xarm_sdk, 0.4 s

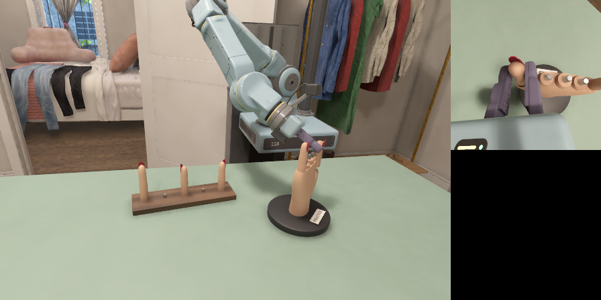R 565 -119 951, 59 64 -50, 80 -53 28, 18. Camera 1066 -439 1178, -89 21 -40, 21 98 4
arm.set_servo_cartesian([565.3, -118.8, 950.6, 150.9, -55.5, 81.5])
arm.set_gripper_position(212)

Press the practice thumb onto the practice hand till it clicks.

arm.set_servo_cartesian([565.6, -119.8, 948.1, 151.2, -55.4, 81.3])
arm.set_gripper_position(0)
